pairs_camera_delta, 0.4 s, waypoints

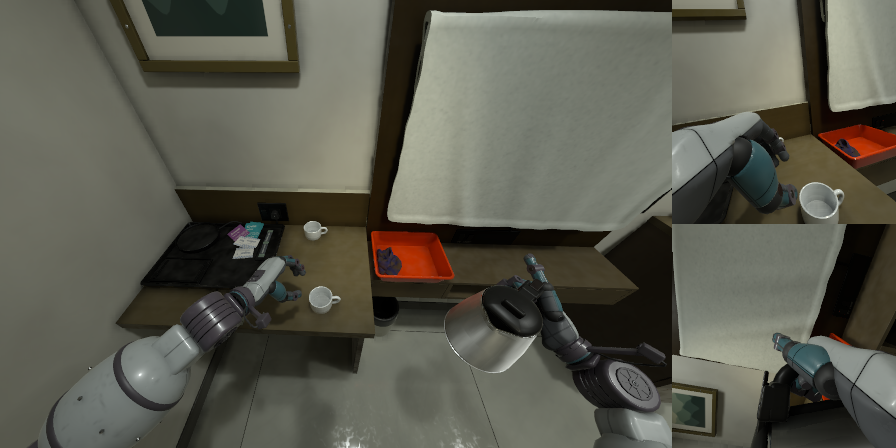R 386 136 533, -87 -48 7, 32 -46 83, 0, tips 83 118 99, 31 46 75, 7 56 74. L -112 170 651, 48 40 78, -3 89 -45, 40, tips 22 -28 153, 30 -88 155, 6 -89 154. Base. Head 2 42. Camera 1470, 0 -74 -67

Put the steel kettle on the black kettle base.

R: position x=-1 y=-1 z=-2 rotation rx=-1.4 ry=-0.2 rz=+0.2 thumb thumb_x=+0 thumb_y=+0 thumb_z=+0 index index_x=+1 index_y=+3 index_z=-2 middle middle_x=+0 middle_y=+2 middle_z=-4 | L: position x=+0 y=+0 z=+0 grip=+21 thumb thumb_x=+0 thumb_y=+26 thumb_z=+2 index index_x=-6 index_y=-31 index_z=+1 middle middle_x=+1 middle_y=+30 middle_z=-34 | base forward=+0 left=+0 turn_left=+0.0
